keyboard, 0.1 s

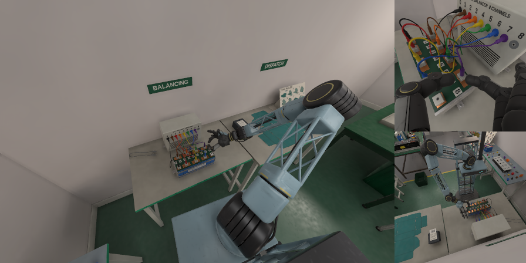R 85 788 655, -81 57 14, 19 3 98, 19, tips 0 -23 158, 30 116 164, 0 20 160, -30 116 164. Camera 955, 0 71 71, 100 0 0

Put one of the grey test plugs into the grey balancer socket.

> d3 r8 s3 l4 x1
